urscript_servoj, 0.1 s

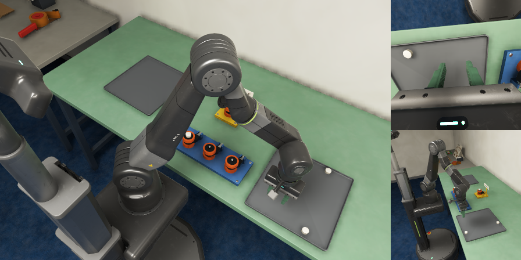R joints 52 38 95 0 48 -51, 291 -399 85, 0 1 -100, 2 100 1, 40. Torso joints 498. Base. Camera -233 -420 982, 52 35 -78, 57 -82 1
servoj([0.9048, 0.6592, 1.6496, 0.0073, 0.8370, -0.8938])
rq_move(161)
set_torso([0.498])
set_base([0.000, 0.000, 0.0000])

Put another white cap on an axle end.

servoj([0.9804, 0.7372, 1.5187, 0.0005, 0.8861, -0.9641])
set_base([0.000, 0.000, 0.0001])
